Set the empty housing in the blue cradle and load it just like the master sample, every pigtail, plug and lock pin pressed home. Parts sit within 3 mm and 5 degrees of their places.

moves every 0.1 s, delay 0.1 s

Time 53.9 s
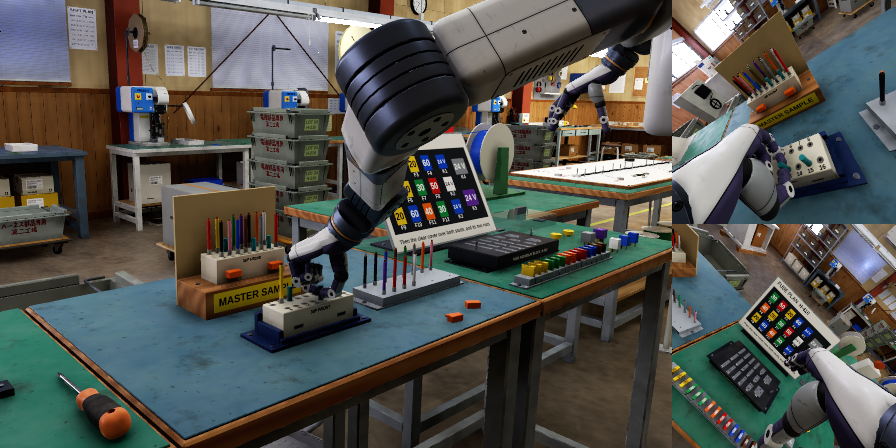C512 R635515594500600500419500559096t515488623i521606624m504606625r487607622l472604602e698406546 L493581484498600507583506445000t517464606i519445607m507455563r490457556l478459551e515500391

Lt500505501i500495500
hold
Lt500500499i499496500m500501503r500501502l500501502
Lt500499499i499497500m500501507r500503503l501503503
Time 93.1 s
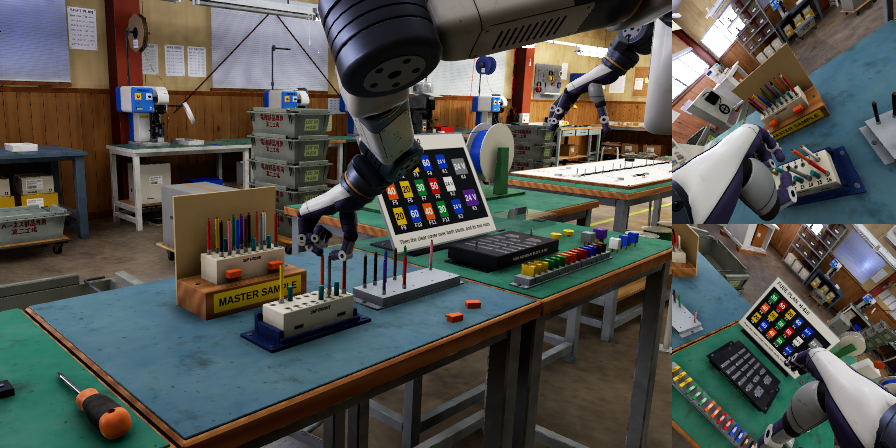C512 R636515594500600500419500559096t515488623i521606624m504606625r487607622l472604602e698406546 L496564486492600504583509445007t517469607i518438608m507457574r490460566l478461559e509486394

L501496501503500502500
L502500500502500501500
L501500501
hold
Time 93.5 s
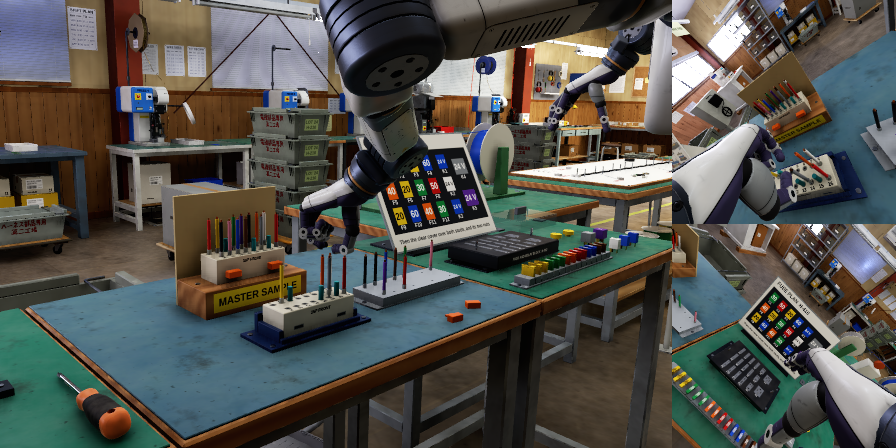C512 R636515594500600500419500559096t515488623i521606624m504606625r487607622l472604602e698406546 L497563486490599507583512445007t517469607i518438608m507457574r490460566l478461559e510486393

Lt500495500i501505500
hold
Li501505500
Li500505500
Li500505500
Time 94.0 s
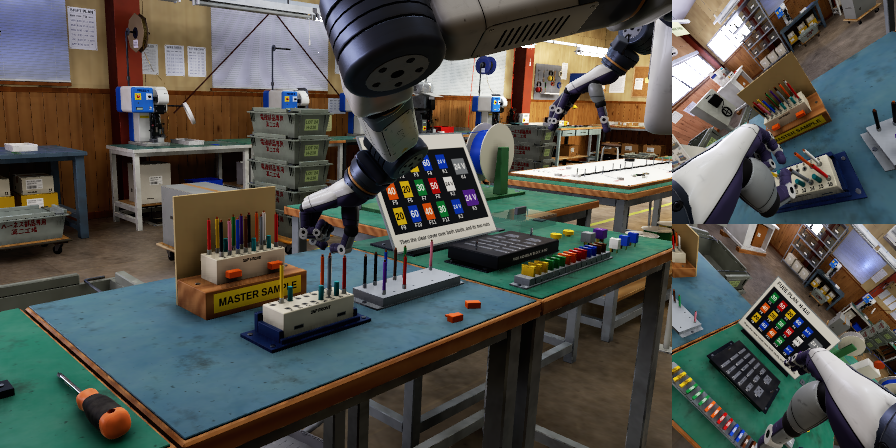C512 R636515594500600500419500559096t515488623i521606624m504606625r487607622l472604602e698406546 L497563487490599507583512445000t518464607i519443608m507457574r490460566l478461559e510487393

Lt500499500i500505500
Lt500498499i501504499
Lt500497499
L500501500t500496500
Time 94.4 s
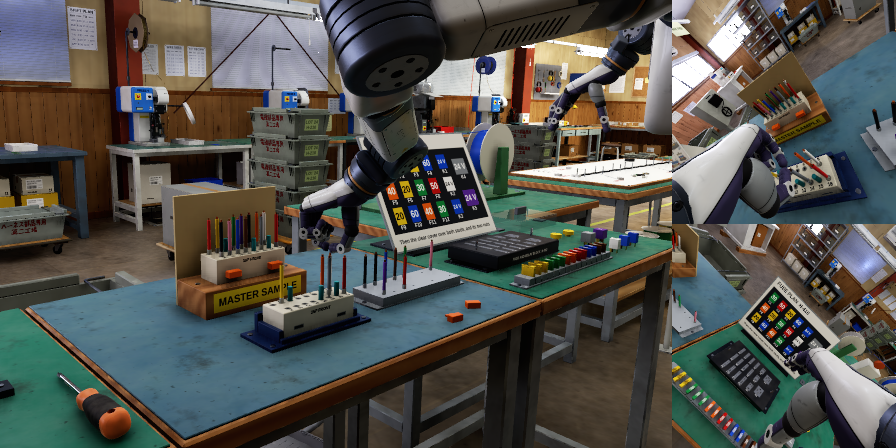C512 R636515594500600500419500559096t515488623i521606624m504606625r487607622l472604602e698406546 L497563487490599507583512445000t518462606i519448608m507457574r490460566l478461559e510487393

L500504500t500496500i500501500
L500509499t500496500
L500511499t500499499i500503499
L500511499t500498498i500504498m500500498r500500498l501500498
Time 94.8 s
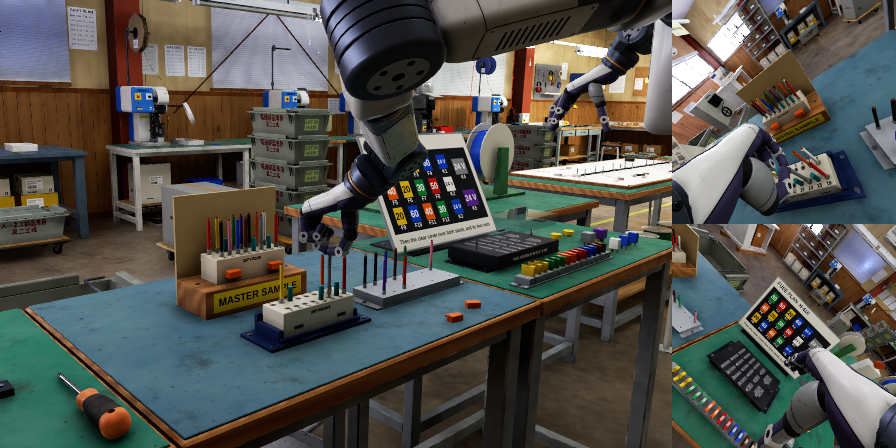C512 R636515594500600500419500559096t515488623i521606624m504606625r487607622l472604602e697406546 L497565487490599507583512445000t517459606i519448609m507457574r490460566l478461559e510488393

L500512500t501497498i501506496m500500497r500500497e496493510
L499513499t501497499l501499498e492481516
Li501505498m500500498r500500498l500499498e492479517
Le495484513
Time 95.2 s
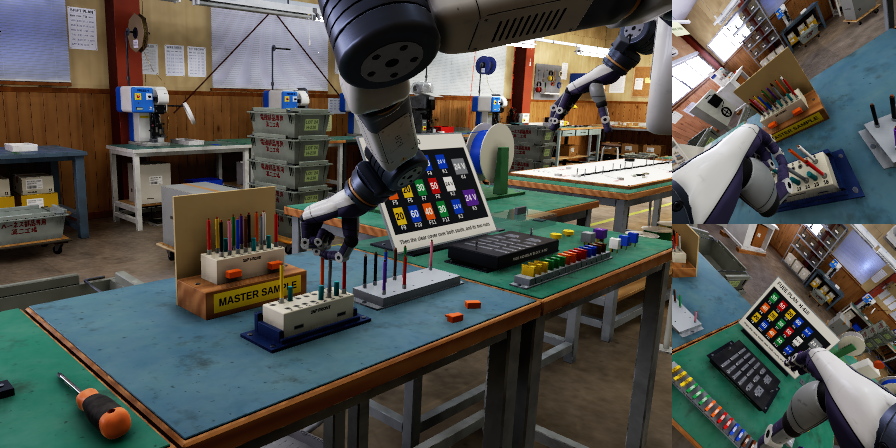C512 R636515594500600500419500559096t515488623i521606624m504606625r487607622l472604602e698406546 L496567487490599507583513445000t517459604i519448607m507457571r490459563l479460557e508482398

L500500498
L501494498
L500493499m500500499
Lt501496498i501505497r500499499
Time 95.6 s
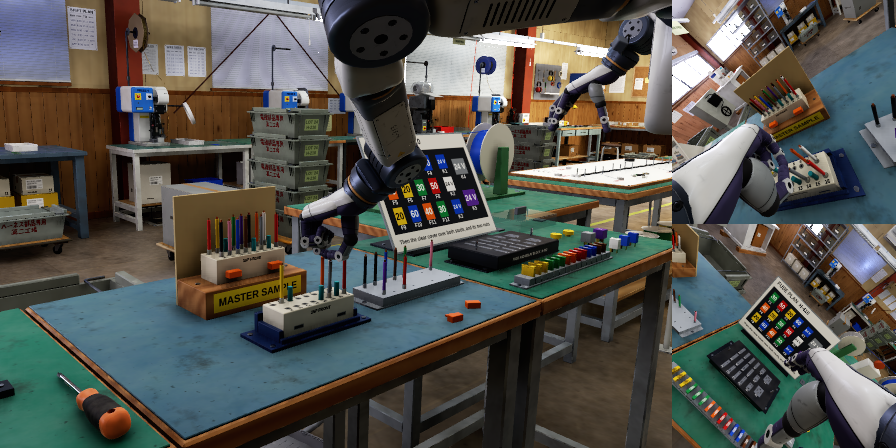C512 R635515594500600500419500559096t515488623i521606624m504606625r487607622l472604602e697406546 L497566486490599507583512445000t517459605i519449608m507457570r490460562l479460556e507479398

Lm500500499l500500499
Lt501495498m500500498r500499498
Lt501494497i501506496l500500499
L500493501i501507496m500499498r499500498l500500499
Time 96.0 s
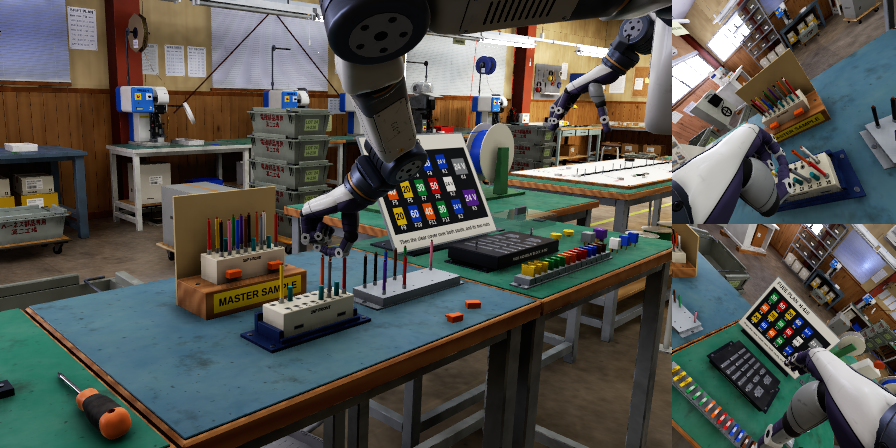C512 R636515594500600500419500559096t515488623i521606624m504606625r487607622l472604602e698406546 L497565486490599507583512445000t518459605i520449608m507457568r490458561l478460555e507479398

L501482503t501493496i501507495l500499499e498487499
L506479512500503500500t501494497i500506496
L514490527500509500500t501501499i500499498m500501503r500500502l501500502
L521503541499514500500t500508502i499490500m500500502l501501504
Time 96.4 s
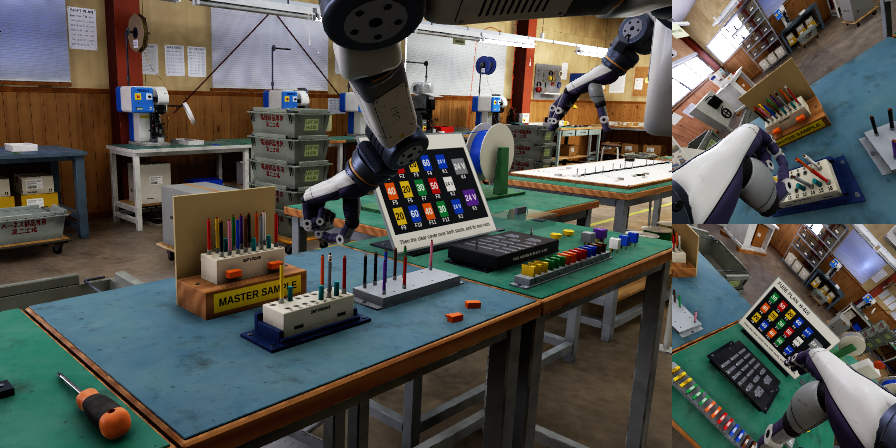C512 R636515594500600500419500559096t515488623i521606624m504606625r487607622l472604602e698406546 L498560489490599507581512443000t517459605i519449608m507456567r490459559l478459554e507475399

L524511549499516499500t500510501i499488500m500502505r501503504l500501503
L525513552499517499500m499500505r500502504
L526514554499517499500r500501503l500500502e503505548
L527514552499517499500t500501500e506505549
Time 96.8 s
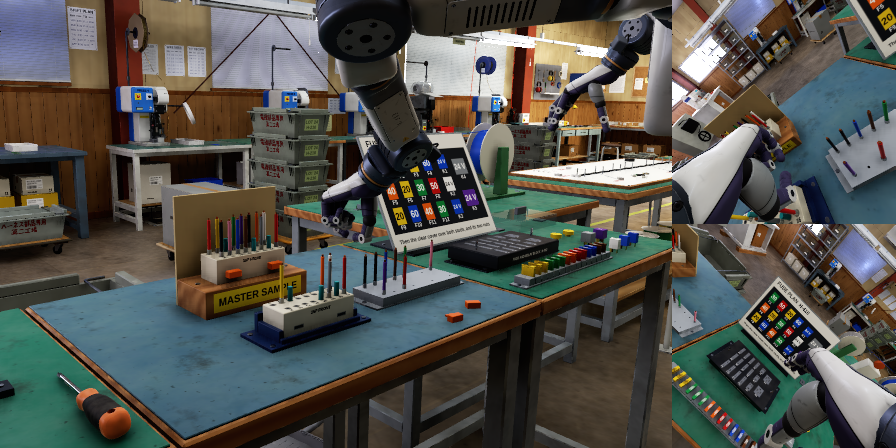C512 R635515594500600500419500559096t515488623i521606624m504606625r487607622l472604602e697406546 L509564511493600507565510425007t517469606i518437608m506457573r490461565l478460558e506478419

L526514552500517499500r500499501e509506548
L522518543500515500500r500499501
L516523532500510500500l501501501
L509526517500505500500
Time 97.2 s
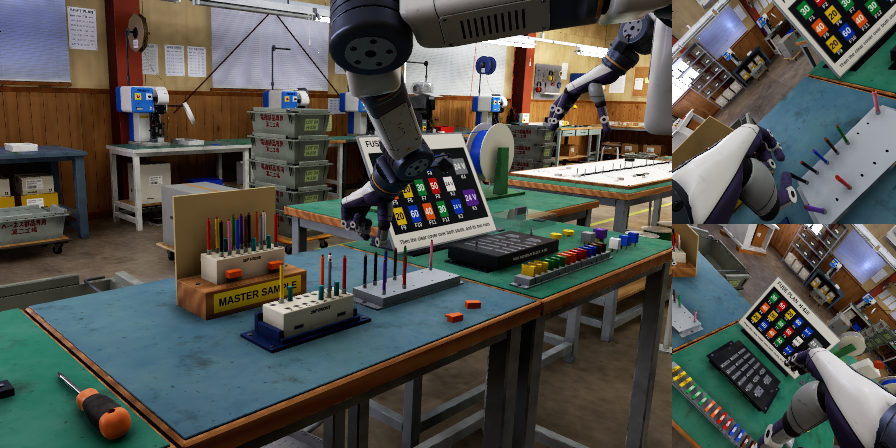C512 R636515594500600500419500559096t515488623i521606624m504606625r487607622l472604602e697406546 L517570527495600507550509414007t517469606i518437608m506456574r490460566l478460559e509480433

L503524507
L500516501
L500508500
hold
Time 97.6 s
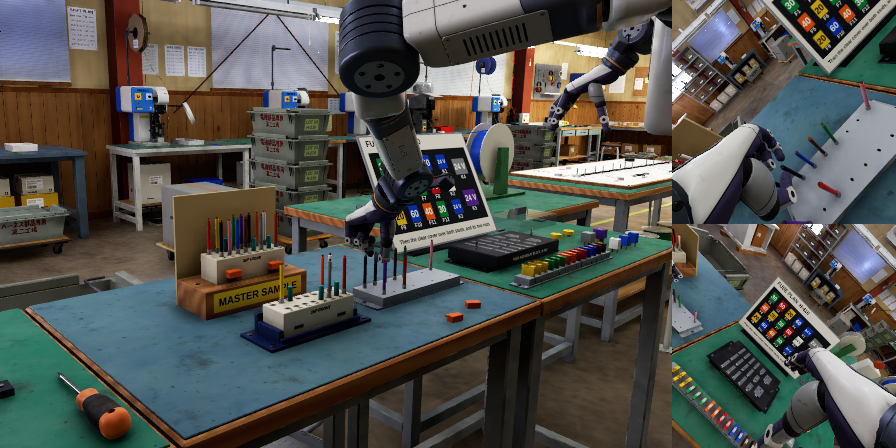C512 R636515594500600500419500559096t515488623i521606624m504606625r487607622l472604602e697406546 L518578530496600508548509412007t517469606i518437608m506456574r490460566l479461560e512486438

hold
hold
Lt500495500i500504500
hold
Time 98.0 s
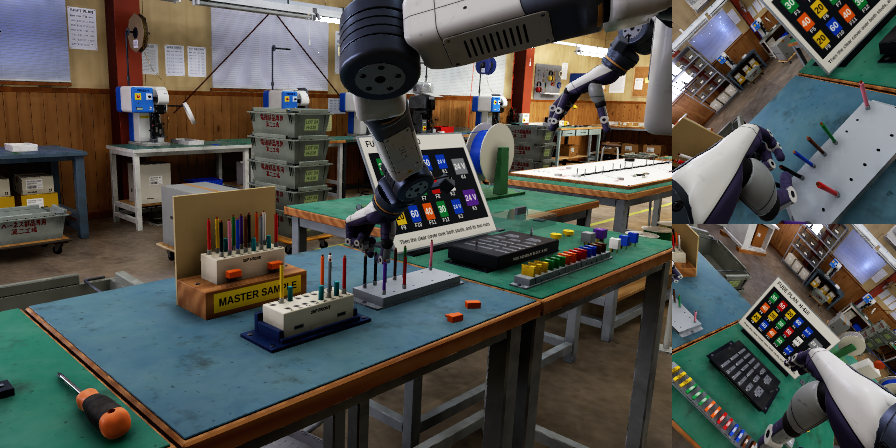C512 R636515594500600500419500559096t515488623i521606624m504606625r487607622l472604602e698406546 L518578530496600508548509413006t517468606i518438608m506456574r490460566l479461560e512487438

Li500504500
Li500504500
Li500504500
Lt500499500i500504500
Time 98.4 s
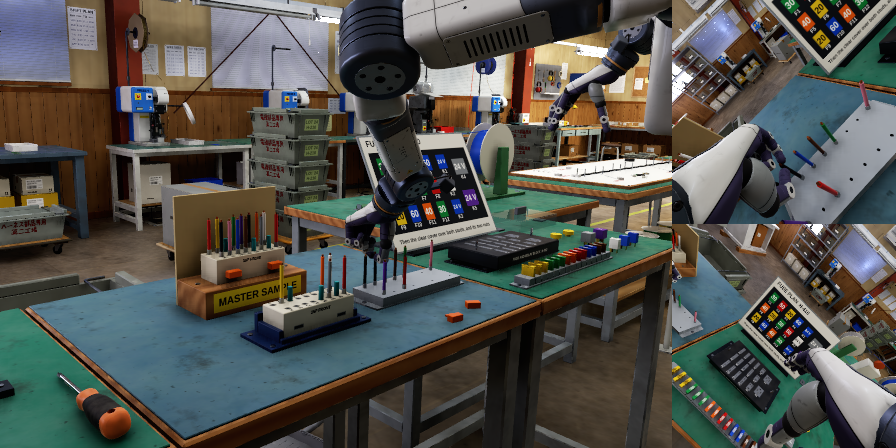C512 R636515594500600500419500559096t515488623i521606624m504606625r487607622l472604602e698406546 L518578530496600508548509413000t517464606i518442608m506457574r490460566l479461560e512487438

Lt500504500i500504500
Li501505500
Lt500501500i500501499
Lt501493497i501505496m500500499r500500499l500500499
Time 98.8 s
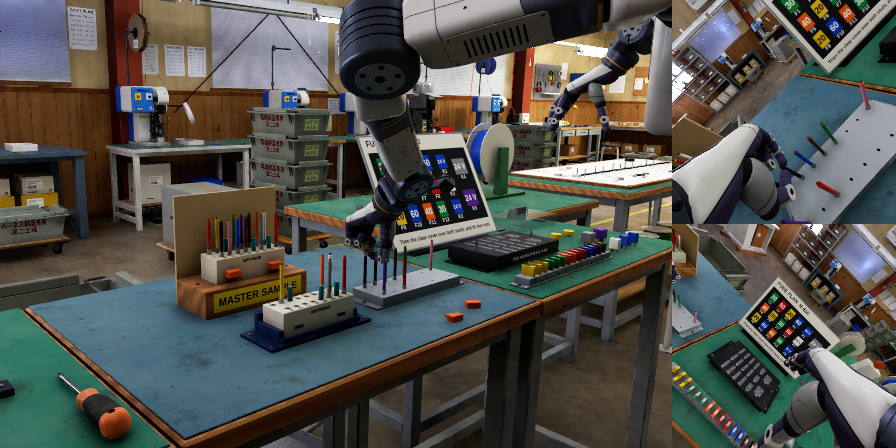C512 R636515594500600500419500559096t515488623i521606624m504606625r487607622l472604602e698406546 L518578530496600508548509413000t517467606i519446608m506457574r490460566l479461560e512487438

Lt502486494i502509493m500500497r500500497l500500497
Lt502484492i503513492l501500497
L500498500t502486493m500500497r500500497
L500490500t502486492m500500497r500500497l501499497
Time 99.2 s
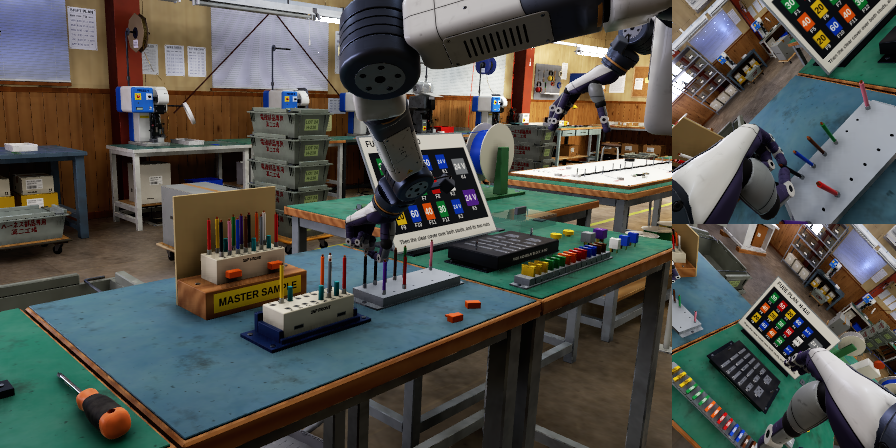C512 R636515594500600500419500559096t515488623i521606624m504606625r487607622l472604602e698406546 L518578530496600508548509413000t517463606i519447607m506456571r490460563l479461557e512487438

L500480500m500500497
L500466500i503513491m500500497r500500497l500500498
L498455497m500500497r500500497l500500498
L490453486
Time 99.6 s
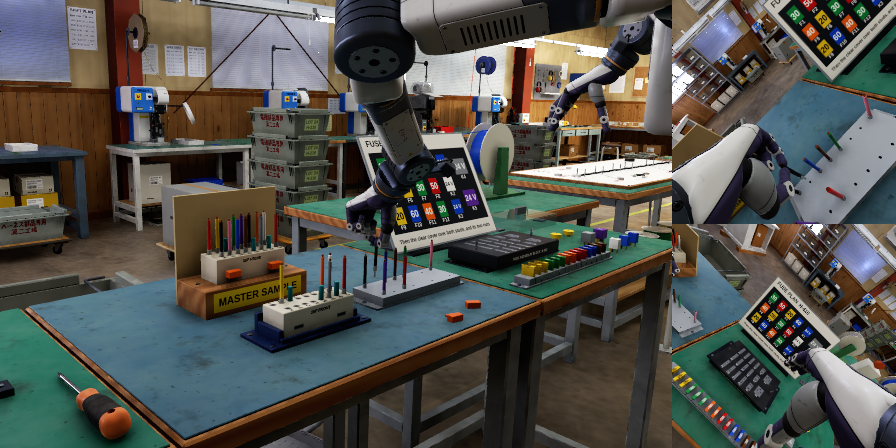C512 R636515594500600500419500559096t515488623i521606624m504606625r487607622l472604602e698406546 L518566530495600508548509413000t517463606i519447607m506456567r490460560l479460554e510478436

L482458474m500500497r500499497l500499498
L472469461e489468458
L467480454e492475452
Re499498501 L465486451m500499498r499499499l500499499e495485446
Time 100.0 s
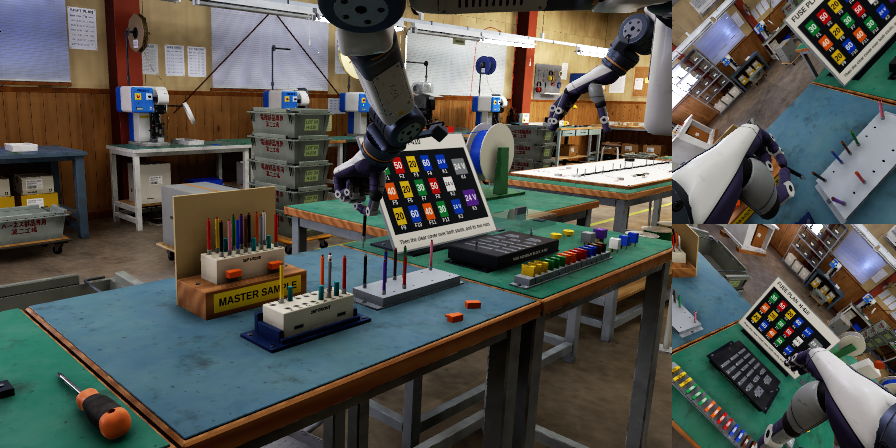C512 R636515594500600500419500559096t515488623i521606624m504606625r487607622l472604602e698406546 L509553517495600508548509413000t517463606i519447607m506456564r490459557l479460552e506466421

Re499499500 L465487451e498491443
L465488451e502494444
Re500501498 L466489453r500498499e505496448
L473504462
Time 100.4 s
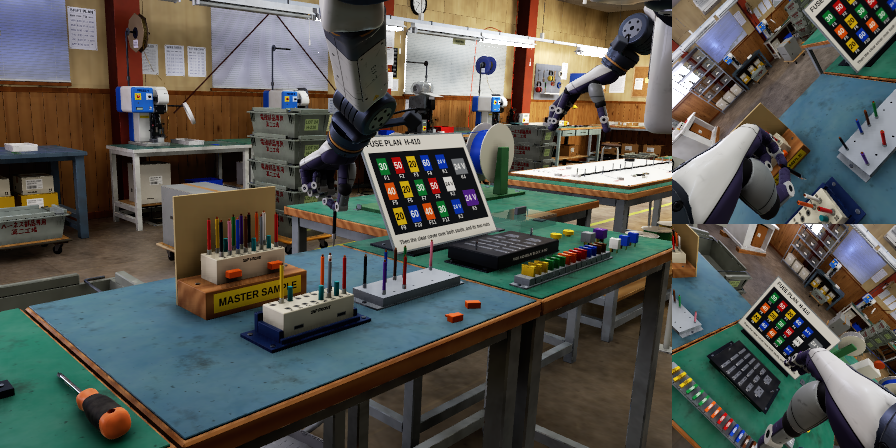C512 R635515594500600500419500559096t515488623i521606624m504606625r487607622l472604602e697405546 L497549500495600508548509413000t517463606i519447607m506455562r490458557l478459551e506464404

L482520475
L490525488
L496521496
L500512500
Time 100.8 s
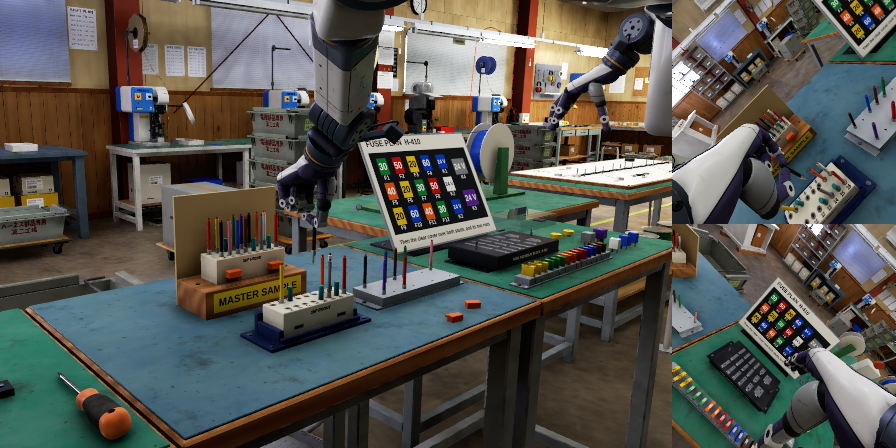C512 R635515594500600500419500559096t515488623i521606624m504606625r487607622l472604602e698406545 L490556491496600508548509413000t517463606i519447607m506455562r490457556l478459551e507468394

hold
hold
hold
L500501500
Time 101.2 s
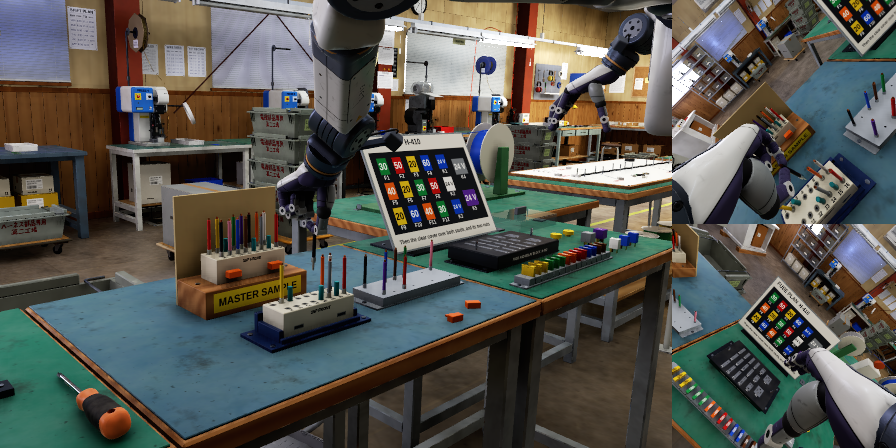C512 R636515594500600500419500559096t515488623i521606624m504606625r487607622l472604602e698406545 L490557491496600508548509413000t517463606i519447607m506455562r490457556l478459551e507469394

L500507500499500499500
L500517500499500498500
L501524500
L501523500
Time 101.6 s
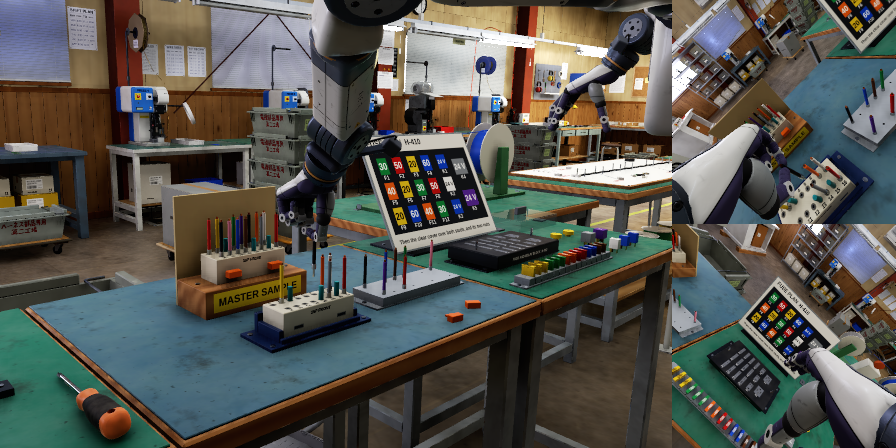C512 R636515594500600500419500559096t515488623i521606624m504606625r487607622l472604602e698406545 L490561491497600507548507412000t517463606i519447607m506455562r490457556l478459551e507470395

L500519500e501517503
L500514500e502516499
L500510499e502512498
Le501506499
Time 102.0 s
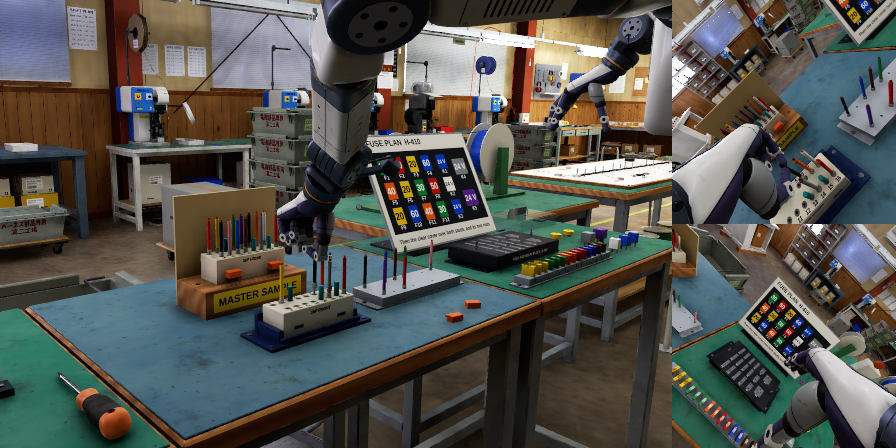C512 R636515594500600500419500559096t515488623i521606624m504606625r487607622l472604602e698406546 L491568491498600507548507412000t517463606i519447607m506455562r490457556l478459551e507477396

hold
hold
L500505500t502483490i503515490
L500508499t503481487i504517487
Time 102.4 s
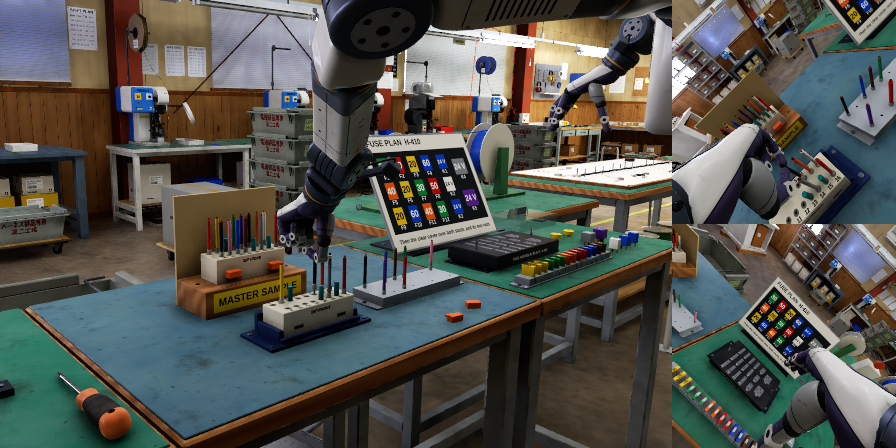C512 R636515594500600500419500559096t515488623i521606624m504606625r487607622l472604602e697406546 L491568491497600507548508412000t517463606i519447607m506455562r490457556l478459551e507478396

L500511499t503480487
L500511499t503479487i504519487
L501513498
L500514498
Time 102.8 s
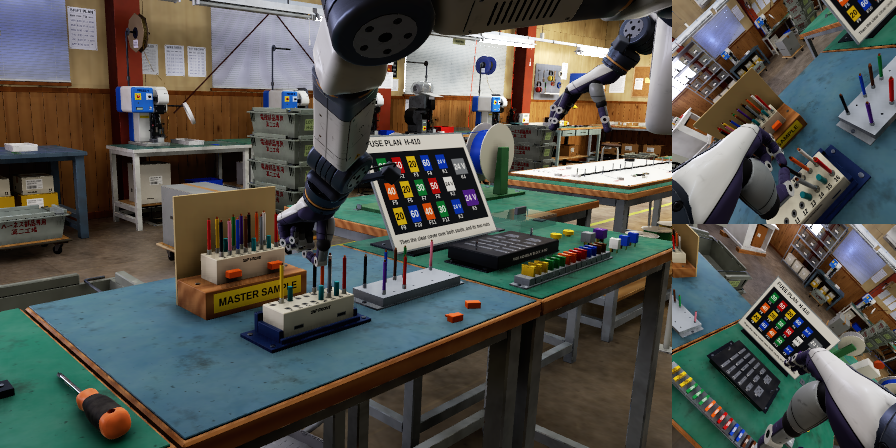C512 R636515594500600500419500559096t515488623i521606624m504606625r487607622l472604602e697406546 L491571491497600507548508412000t517463606i519447607m506455562r490457556l478459551e508480396

L499512499
L500509498
L500505499
L500500499499500499500t502485492i503515490
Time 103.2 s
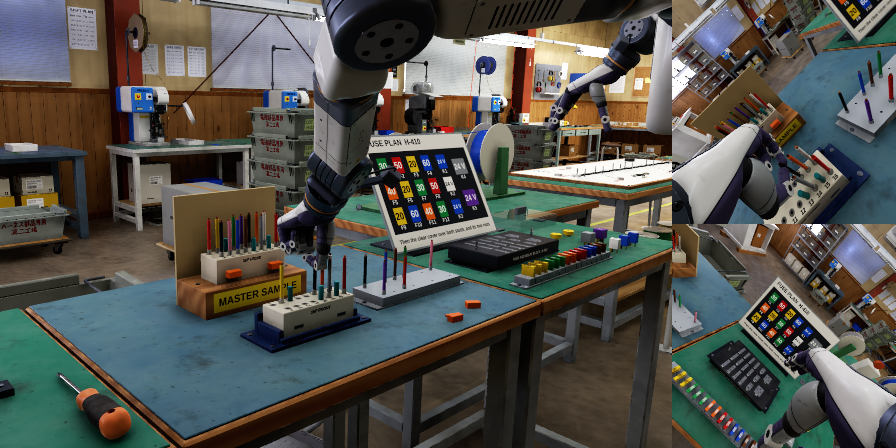C512 R636515594500600500419500559096t515488623i521606624m504606625r487607622l472604602e697406546 L491571491497600508548508412000t517462605i519447608m506455562r490457556l478459551e508480397

L499499500t501495497i501506497
Lt500501500i500499500
Lt500504500i499497500
Lt500505500i499494500
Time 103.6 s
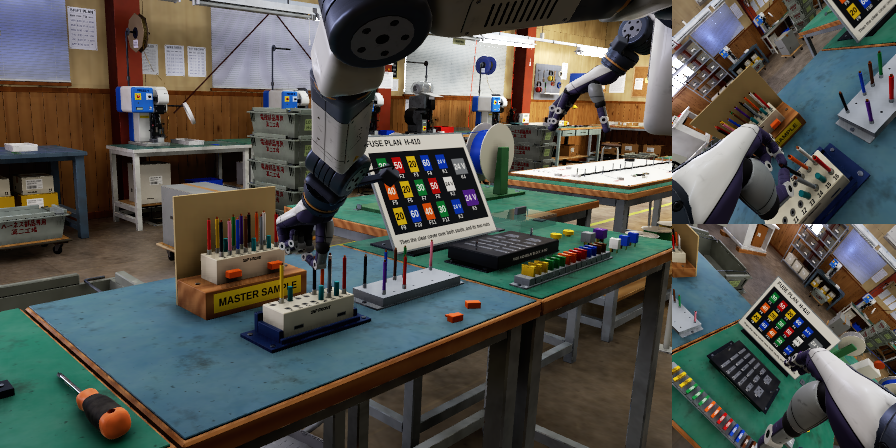C512 R636515594500600500419500559096t515488623i521606624m504606625r487607622l472604602e697406546 L490571491498600507548507412000t517464606i519445608m506455562r490457556l478459551e508479397

Lt501507502i499491500m500501505r500502504l500501502
L500500500t500503501i499493500m500501506r500501503l500502505
Lt501500500i500497500m500500506r500502507l500501504
Lm500500506r500500504
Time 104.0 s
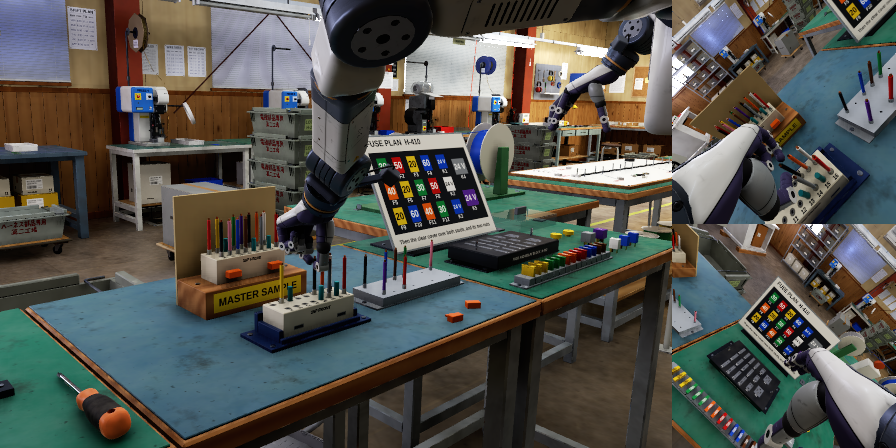C512 R635515594500600500419500559096t515488623i521606624m504606625r487607622l472604602e698406546 L491571491498600507548507412007t517469607i518437608m506456568r490459560l478460555e508479397

Lm500500506r500500504l501500502
Lr500500502
Lr500500502l500500502
Ll500500502
Lt500501500r500500502
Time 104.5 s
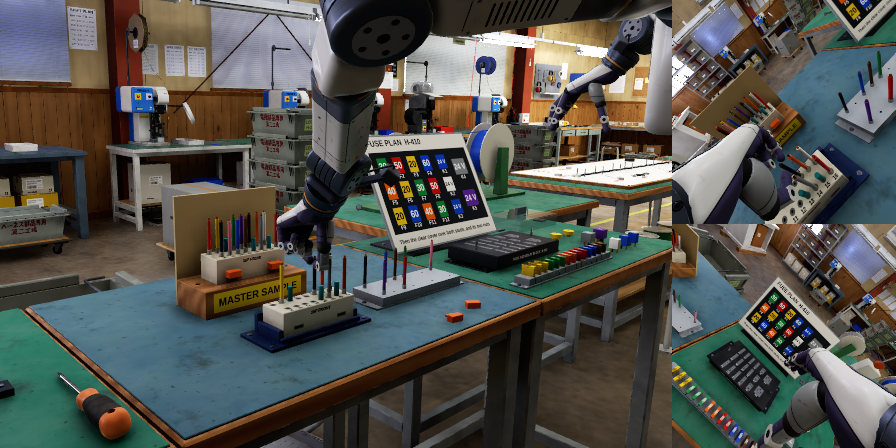C512 R636515594500600500419500559096t515488623i521606624m504606625r487607622l472604602e698406546 L491571491498600507548507412006t518468606i518438608m506456574r490459564l478460557e508479397

L501493500r500501501
L502482501r500501501l500500501
L511479509
L525488521500500501500l501501501
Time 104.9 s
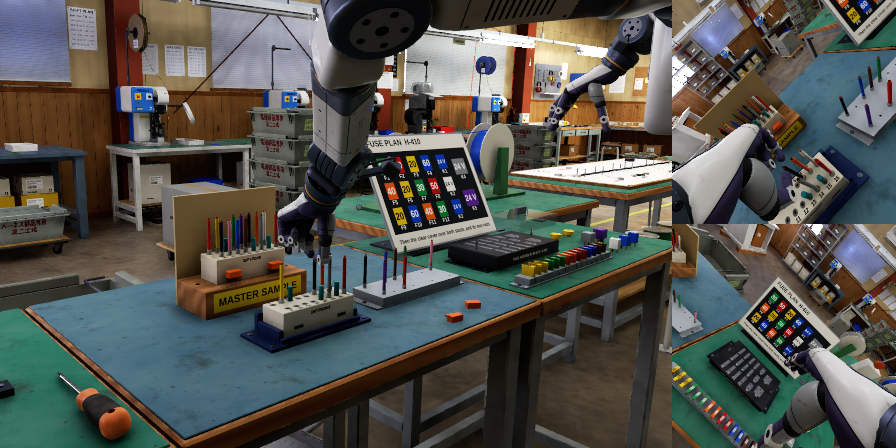C512 R635515594500600500419500559096t515488623i521606624m504606625r487607622l472604602e698406546 L491567491498600507548507412007t518468606i518438608m506456574r490460566l478460559e507478396

L539499532
L545506538
L547508539500501501500
L547509538
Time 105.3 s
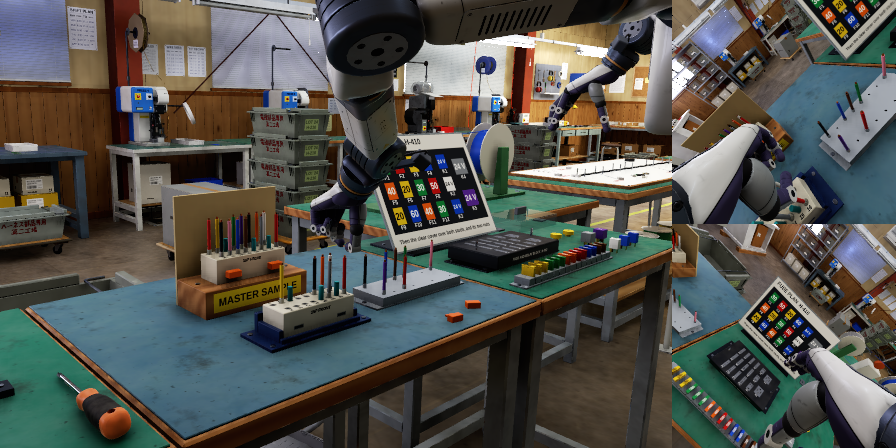C512 R636515594500600500419500559096t515488623i521606624m504606625r487607622l472604602e697406546 L506566503497600507548507412007t518468606i518438608m506456574r490460566l479461560e507481403

L541513533501500501500
L532522526
L519527515e508522522
L508524506
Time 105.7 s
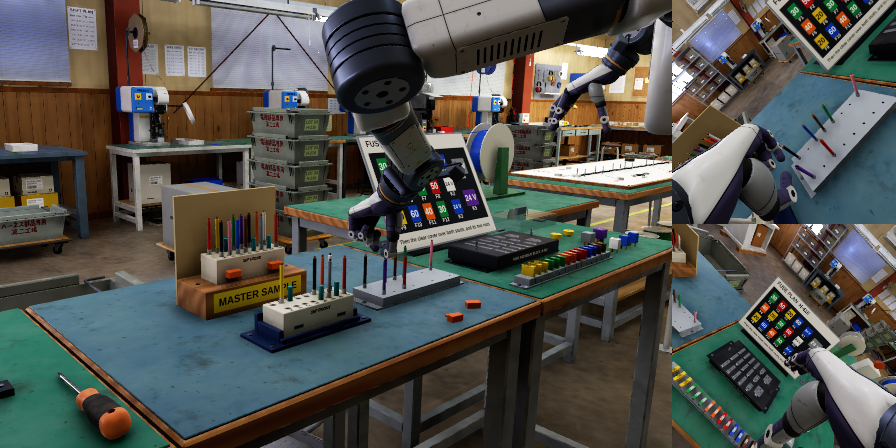C512 R636515594500600500419500559096t515488623i521606624m504606625r487607622l472604602e697406546 L521574516496600507547508412007t518468606i518438608m506456574r490460566l479461560e510493419

L502516501
L500508500
hold
L500500500
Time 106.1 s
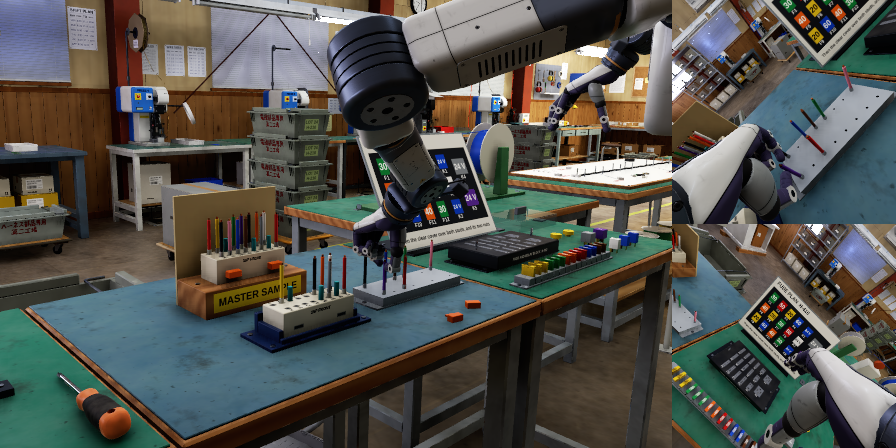C512 R636515594500600500419500559096t515488623i521606624m504606625r487607622l472604602e697406546 L522579516496600508547509412007t518468606i518438608m506456574r490460566l479461560e511496420

hold
Lt500495500i500505500
hold
Li501505500
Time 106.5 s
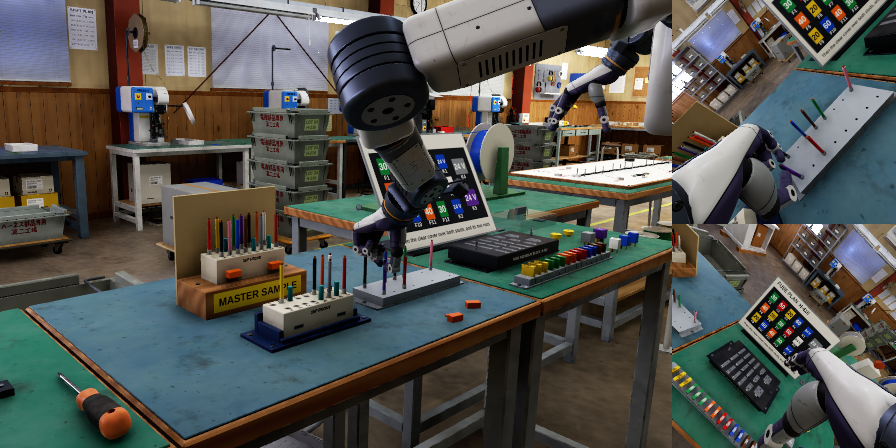C512 R636515594500600500419500559096t515488623i521606624m504606625r487607622l472604602e698406546 L522579516496600508547509412002t518465606i518441608m506456574r490460566l479461560e511496420

Li501505500
Li501505500
Lt500499501i500505500
Lt500500499i500502498
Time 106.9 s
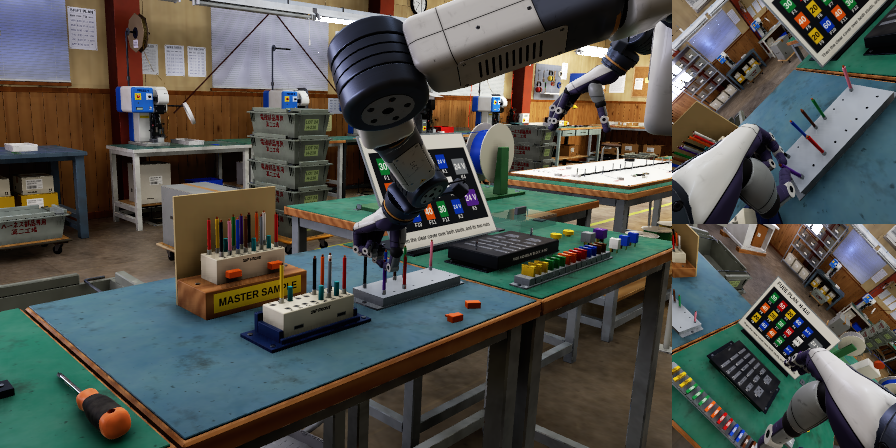C512 R636515594500600500419500559096t515488623i521606624m504606625r487607622l472604602e698406546 L522578516496600508547509412000t518464607i519446609m506456574r490460566l479461560e511496420

Lt501494496i501507495m500500498r500500498l500500498
Lt502488492i503511492m500500497r500500497
Lt502487492i503512492m500500497l501500497
L500498500t502485492i503513492m500500497r500500497
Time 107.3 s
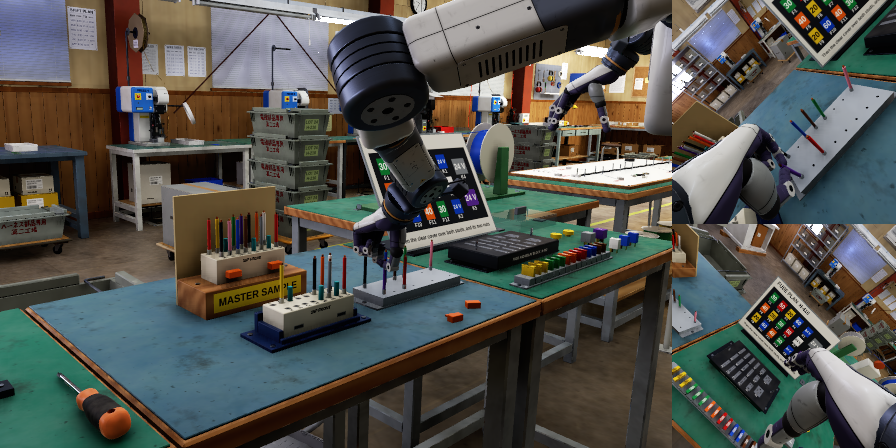C512 R636515594500600500419500559096t515488623i521606624m504606625r487607622l472604602e698406546 L522579516496600508547509412000t518463605i519447607m506456571r490460564l479461558e511496420

L500490500m500500497r500500497l501499497
L500480500m500500497r500500497
L498467499m500500497r500500497l500500498
L495457496m500500497r500500497l500500498
